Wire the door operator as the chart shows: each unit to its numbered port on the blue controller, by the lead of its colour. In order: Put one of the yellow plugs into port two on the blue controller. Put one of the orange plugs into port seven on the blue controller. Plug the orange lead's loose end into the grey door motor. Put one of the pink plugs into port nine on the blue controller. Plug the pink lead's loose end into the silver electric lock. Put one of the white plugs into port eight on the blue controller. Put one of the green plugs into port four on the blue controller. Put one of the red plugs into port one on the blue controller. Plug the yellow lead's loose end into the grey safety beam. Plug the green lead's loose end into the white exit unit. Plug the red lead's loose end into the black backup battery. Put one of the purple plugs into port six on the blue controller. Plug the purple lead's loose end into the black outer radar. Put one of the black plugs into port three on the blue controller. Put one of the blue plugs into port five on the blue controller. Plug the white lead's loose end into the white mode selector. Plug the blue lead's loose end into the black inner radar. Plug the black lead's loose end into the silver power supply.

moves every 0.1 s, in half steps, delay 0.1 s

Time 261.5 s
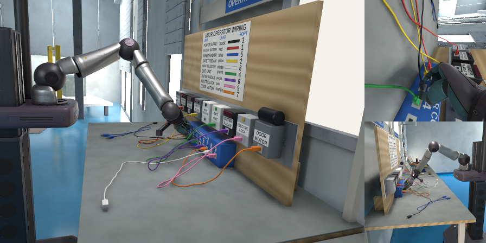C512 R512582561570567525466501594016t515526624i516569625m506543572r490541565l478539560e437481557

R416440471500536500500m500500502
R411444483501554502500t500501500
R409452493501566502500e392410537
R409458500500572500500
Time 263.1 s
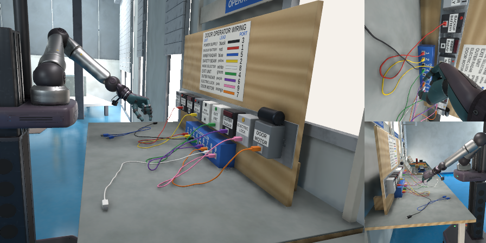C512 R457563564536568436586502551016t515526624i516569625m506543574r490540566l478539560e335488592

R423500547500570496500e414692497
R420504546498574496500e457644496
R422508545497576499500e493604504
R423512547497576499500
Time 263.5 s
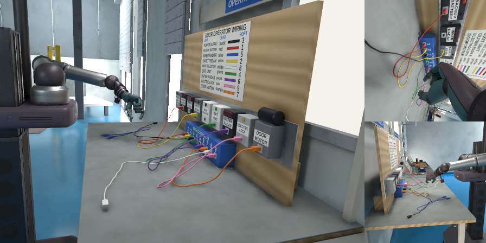C512 R443564571510568428599500514016t515526624i516569625m506543574r490540566l478539560e324515591

R427520545497576499500
R428524547497576499500
R433532544498574501500
R438538541500572500500e561520528
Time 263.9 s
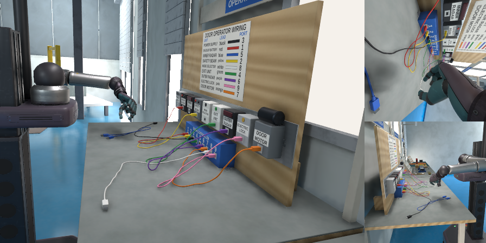C512 R429567579479568430596500472016t515526624i516569625m506543574r490540566l478539560e330521594

R449548533500564500500
R463554525500554500500
R478544514498536501500
R490528508
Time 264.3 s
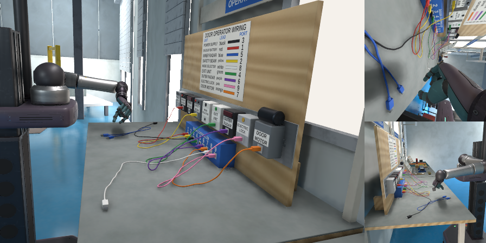C512 R420575585457568441580500440016t515526624i516569625m506543574r490540566l478539560e338524598

hold
hold
hold
hold
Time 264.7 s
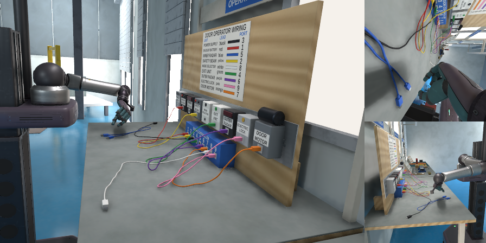C512 R419577586453568443577500436016t515526624i516569625m506543574r490540566l478539560e339525598

hold
hold
R501500497
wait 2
R491528487
R478556478502498499500e477532488
R474572473500496500500e473538485
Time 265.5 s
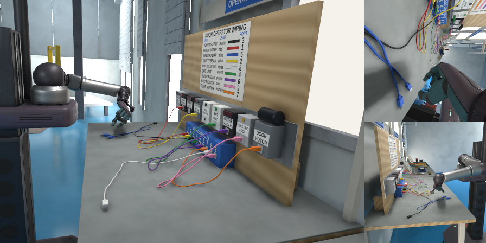C512 R418581585454568443577500437016t515526624i516569625m506543574r490540566l478539560e338526598

R478566476e475540484
R486552483
R491538489
hold
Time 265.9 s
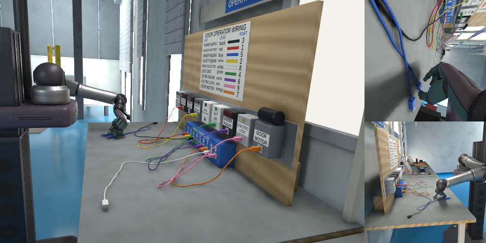C512 R415591581454568442578500438016t515526624i516569625m506543574r490540566l478539560e336532596

hold
R499502498
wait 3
Rt500504500i499496500
hold
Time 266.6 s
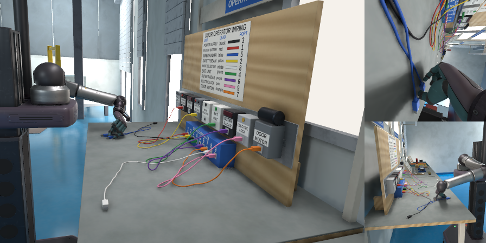C512 R415592581454568442578500438014t515527624i515568625m506543574r490540566l478539560e335532595

Ri500496500
Rt500503500i500495500
Rt500503500i500495500
Rt500503500i500495500
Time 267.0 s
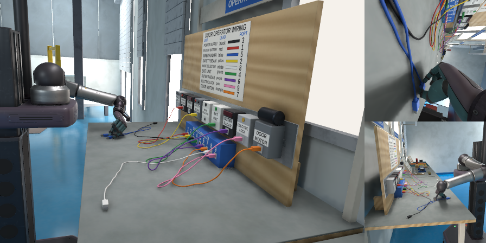C512 R415592581454568442578500438007t515531624i515563625m506543574r490540566l478539560e335532595

Rt500503500i501495500
Rt500503500
Ri501496498
Rt501509497i501490496m500500497r500500498l500500498
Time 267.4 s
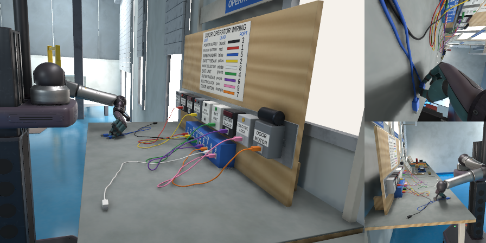C512 R415592581454568442578500438005t515532625i516560626m506543574r490540566l478539560e336532595

Rt502516494i503484494r500500497l501500497
Rt502517494m500500497r500500497
Rm500500497r500500497l501501497
Ri502484494m500500497r500500497
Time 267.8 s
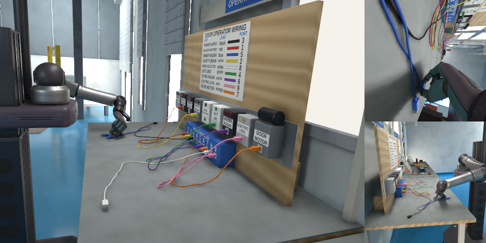C512 R415592581454568442578500438003t515534624i517559625m506543571r490540562l479539556e335532595

Ri501484494m500500497r500500497l500500498
Rm500500497r500500497l500500498
hold
Rm500500497r500501497l500501498
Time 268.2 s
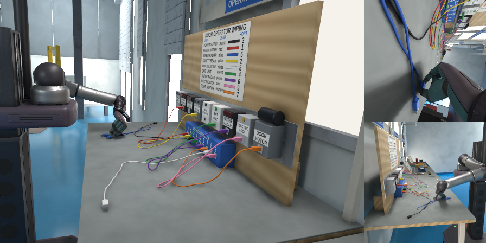C512 R415592581454568442578500438003t515534624i516559625m506544566r490540558l479540553e335532595

hold
Rm500500497l500501498e504468507
Re512442514
Rm500501498r499501499l500501499e521422518
hold
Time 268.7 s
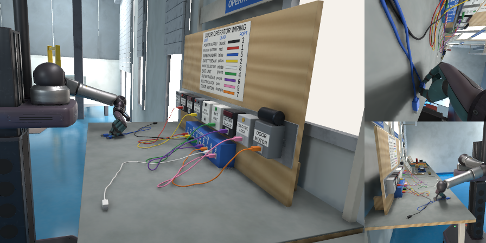C512 R414592581454568442578500438003t515534624i516559625m506544563r490541557l478541551e337525597

hold
R503472494502492499500r500502499
R509446488502480499500
R520430475500462500500
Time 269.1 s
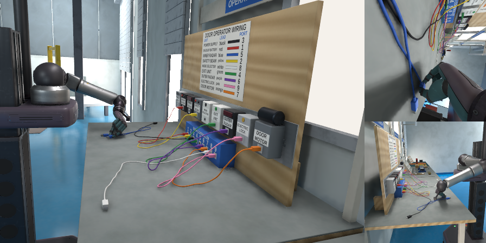C512 R415589581457568441581500441003t515534624i516559625m506545563r490543556l478542551e337519597

R529430466500446500500e475368480
R539440455500436500500e467372473
R547448449501428502500
R553458443500426500500
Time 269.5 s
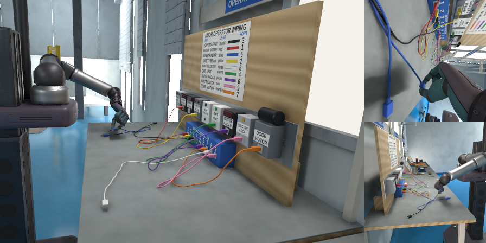C512 R422579574478568430595501470003t515534624i516559625m506545563r490543556l478542551e331502593

R557464439499424498500
R562470438499424498500
R564476437499424498500
R567482435500424500500
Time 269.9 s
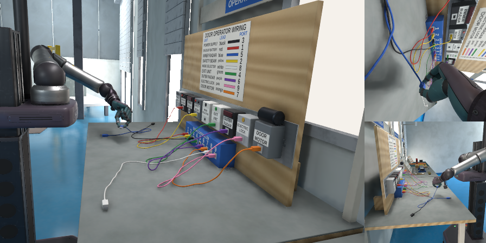C512 R433573564508568427599501512003t515534624i516559625m506545563r490543556l478542551e325494588

R570486436500424500500
R571490438502424499500
R574492439502424499500
R574494439502426499500e654454538
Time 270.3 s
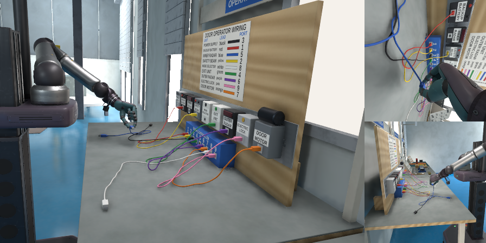C512 R446571554538568437585501552003t515534624i516559625m506545563r490543556l478542551e334485590

R576498440502426499500
R578500443502426499500
R579504445502424499500
R581508448503424501500
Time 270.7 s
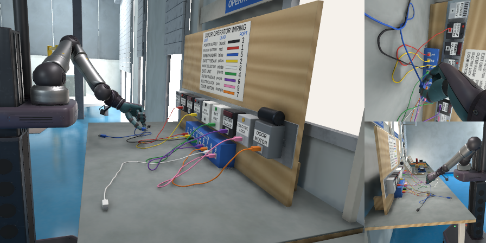C512 R461571546561567458556501583003t515534624i516559625m506545563r490543556l478542551e368483597

R581510448503424501500
R585512451504426503500
R588514452501426502500e714588432
R590516457501426502500e689582412
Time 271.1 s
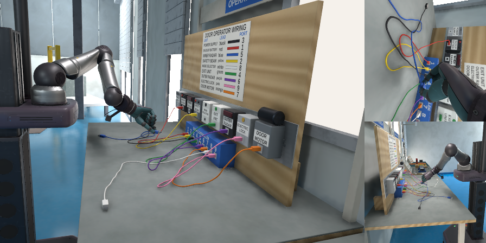C512 R475573540572568487517501599003t515534624i516559625m506545563r490543555l478542551e408495591

R591520461501426502500e665550397
R599524468502434504500e644508379
R608526477503444501500e620482374
R621530492503464501500e586490400
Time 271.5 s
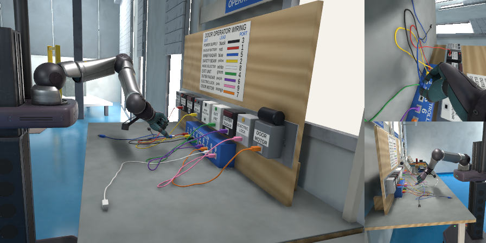C512 R492577537571569516478500598003t515534624i516559625m506545563r490543556l478542551e432500573

R627532507
R617534522500494500500
R597530526
R562520521
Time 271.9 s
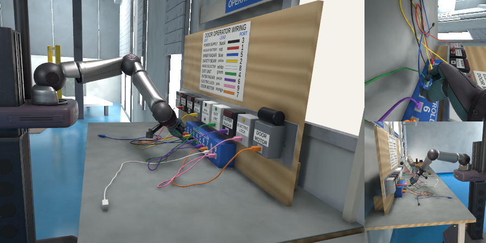C512 R511582539569569522470500595003t515534624i516559625m506545563r490543556l478542551e441502563

hold
hold
hold
hold
hold
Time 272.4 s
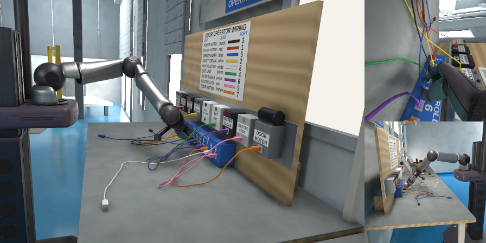C512 R515584541570569521470500596003t515534624i516559625m506545563r490543556l478542551e441503563

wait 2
R500498500
R504498503
R507498505
R510500506
R511500503
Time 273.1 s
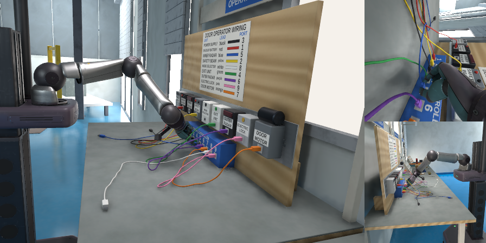C512 R516584541570569521471500596003t515534624i516559625m506545563r490543556l478542551e441503563

R511498503
R513498502
R513498502
hold
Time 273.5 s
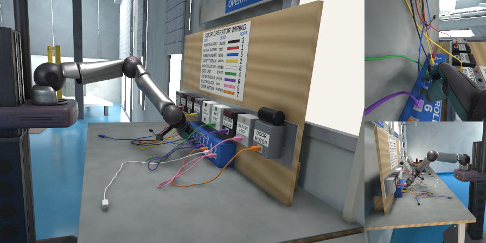C512 R518584542569569522470500596003t516534624i516559625m506545563r490543556l478542551e442504562

hold
hold
R509498500499498498500
R513498499497498499500t503524490i505476489m500500501r500500501
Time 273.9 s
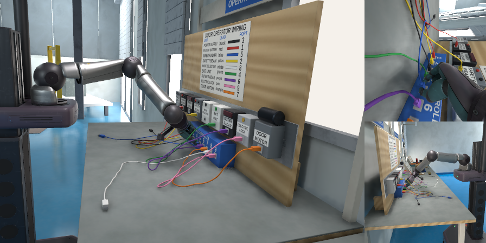C512 R519584542569569522470500595003t516534624i516559625m506545563r490543556l478542551e442504562

R519498501t504533484i507467483
R523498501t503533484i507466482
R525498500
R528498501m500500499r500500499
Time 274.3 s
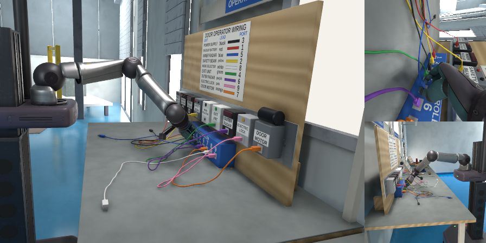C512 R520584543569569522469501595002t518535623i516559625m507545563r490543556l478542551e442504561

hold
hold
hold
R503500496
R490500494
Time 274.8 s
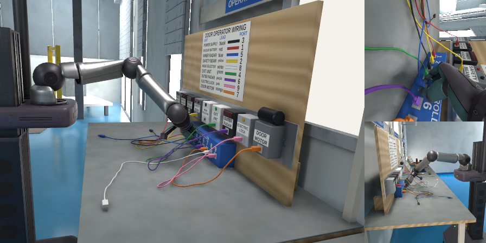C512 R521584543568570522469501595002t518536623i516560625m507545563r490543556l478542551e443504561

R488500495
hold
R493498495500500500500
hold
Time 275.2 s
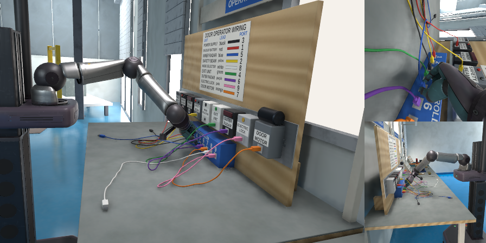C512 R520584542569569522469501595002t516535623i516560625m507545562r490543556l478542551e442504561

hold
R497498499
Rt504532484i507465481
hold
R496498497
Rt504528487i506470485
Rt501512496i502486495
Rt500499500i500501500
Rt500497500i500503500
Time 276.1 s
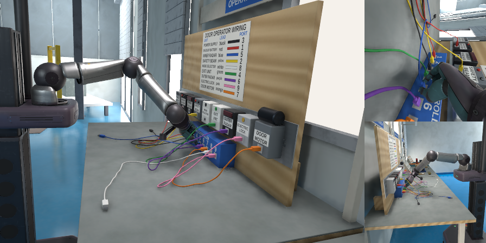C512 R520584542569569522469501595003t516535623i516560625m507545562r490543556l478542551e442504561

Rt500496500i500504500
Rt500492500i500507499m500499504r500498504l500499503
Rt499493501r500499504
Ri499503500m500499508r500498507l501498506
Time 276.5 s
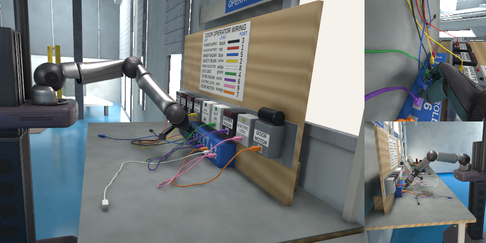C512 R520584542569569522469501595012t516528624i515567625m507544565r490542558l478541552e442504561

R497498499l500499503
R480482493m500500503r500500503l500500503
R456460486m500500502r500500502l500500502
R428434473500504500500m500500502r500500502
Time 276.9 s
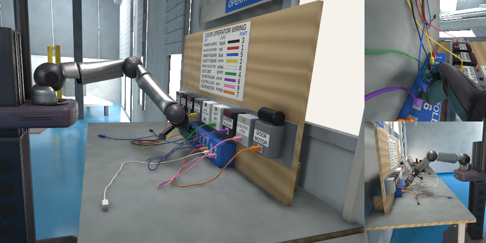C512 R518582542569569522469501595016t515525624i515569625m507543571r490541563l478540557e441502562

R410418465500510500500
R400410455500518500500m500500502r500500502l501500501e455426530
R397408445500528500500e447424529
R400412430501536502500m499501502e452426520
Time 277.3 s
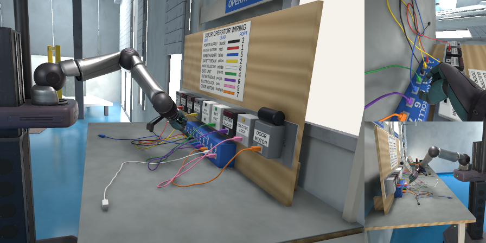C512 R504569536571569517476501597016t515525624i515569625m507543573r490541566l479540559e434489567

R405416415502540499500l500499501e460432506
R416428398502540499500
R428444382500540500500
R447464367501540502500
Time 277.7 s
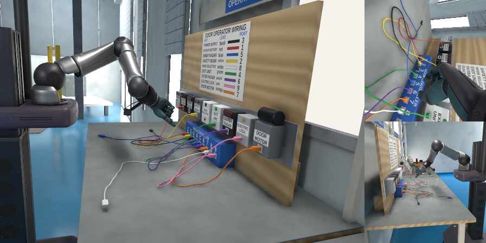C512 R489556522573568501497501600016t515525624i515569625m506543574r490541566l479539560e429479566

R462484357501540502500e545496436
R480508353500540500500e559516424
R497528353500540500500e565530419
R510550364500540500500e564540417
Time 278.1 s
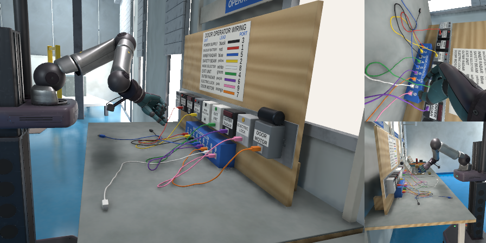C512 R483554498571568485520500598016t515525624i515569625m506543574r490541566l479539560e438480555

R516564377500538500500e559548424
R518574401499534498500
R517574424499526498500
R512554455499518498500
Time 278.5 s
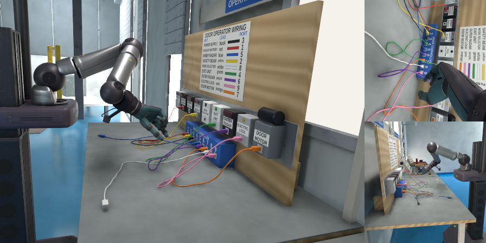C512 R486565478567569471540500592016t515525624i515569625m506543574r490541566l479539560e447488543

R505530477
hold
hold
hold
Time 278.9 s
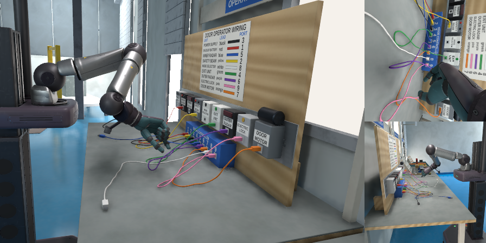C512 R487570473565568467545500589016t515525624i515569625m506543574r490541566l479539560e448490540

hold
hold
R498498501
hold
hold
R498498501
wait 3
R497500499 B501503500
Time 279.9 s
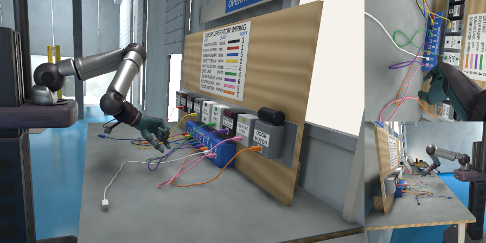C512 R487570473565568467545500589016t515525624i515569625m506543574r490541566l479539560e448490541

B501514500
B500529500
B499541500
B499544500
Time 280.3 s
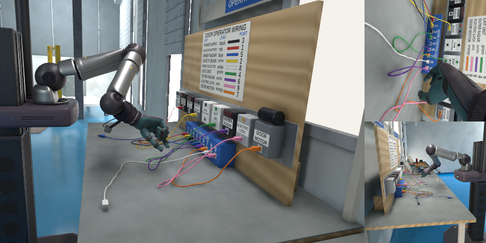C512 R484570483565568467545500589016t515525624i515569625m506543574r490541566l479539560e445490551

R498498501500500500500 B500536500
B500519500
hold
hold
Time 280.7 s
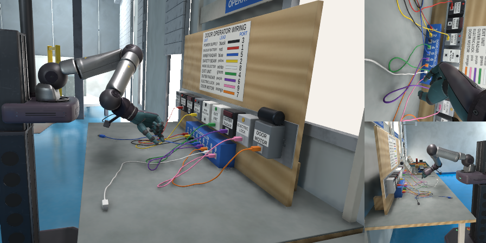C512 R481570493565568467545500589016t515525624i515569625m506543574r490541566l479539560e442490560

hold
hold
hold
hold
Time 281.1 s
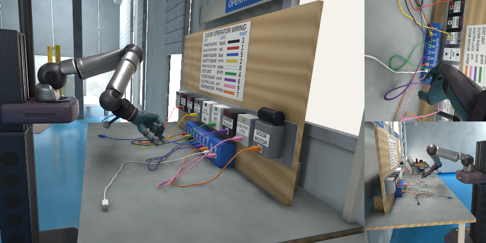C512 R481570493565568467545500589016t515525624i515569625m506543574r490541566l479539560e442490560

hold
R473478492
R445454483
R417428470500506500500
R403416460500510500500
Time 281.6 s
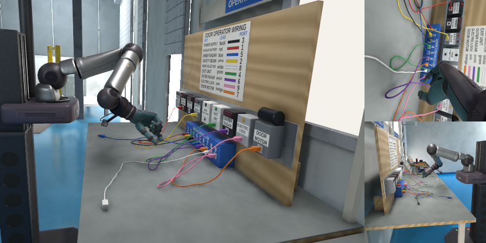C512 R476566491565568467545500589016t515525624i515569625m506543574r490541566l479539560e441486558

R395414446500522500500e473422464
R393418434500530500500e471422456
R395432414502536499500e481436442
R403450396500540500500e495466429
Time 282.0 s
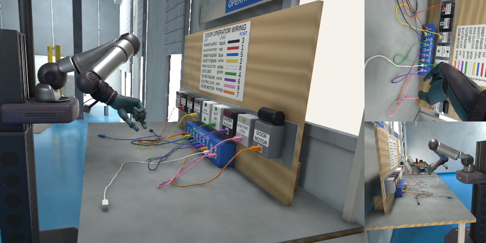C512 R459552482561568459556500583016t515525624i515569625m506543574r490541566l479539560e437475552

R422476379500540500500e510492410
R440500366501540502500e517512399
R461528359500540500500e522530394
R477550360500542500500e520542400
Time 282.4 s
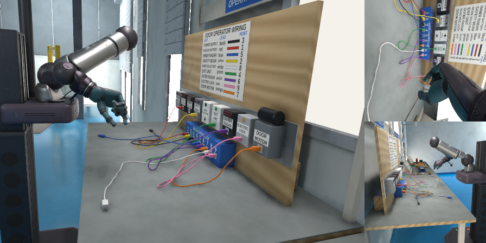C512 R446548462550568447573500568016t515525624i515569625m506543574r490541566l479539560e439475536

R494570366500542500500e520552411
R507582373500540500500e521564422
R516594384500540500500
R521598397497538499500
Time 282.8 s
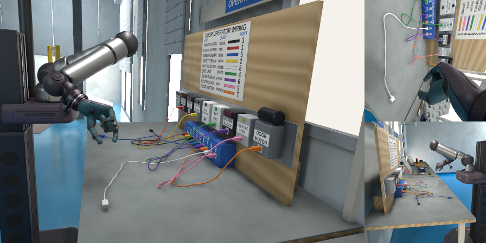C512 R445560439536569437587500550016t515525624i515569625m506543574r490541566l479539560e443485521

R521596418497532499500
R517584440497524499500
R511558466500516500500
R506530485
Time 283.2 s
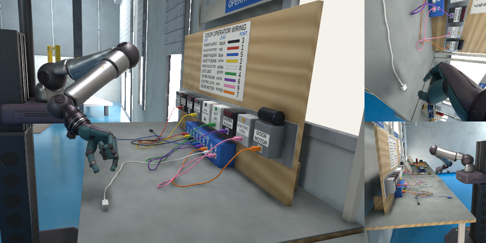C512 R448575424525568431594500534016t515525624i515569625m506543574r490541566l479539560e445494515

hold
hold
hold
R502526487
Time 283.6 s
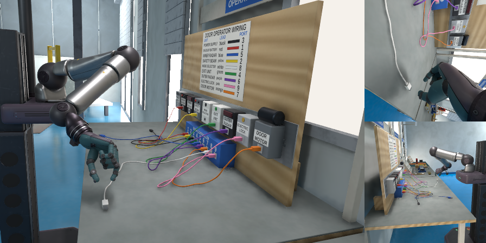C512 R448577423523568431595500531016t515525624i515569625m506543574r490541566l479539560e445495515

R504552475
R506568469e503560464
R504566475
R503552485
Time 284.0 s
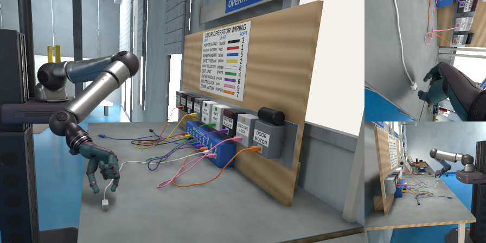C512 R449587419523569431595500532016t515525624i515569625m506543574r490541566l479539560e445503510

R501536493
R498520496
hold
hold
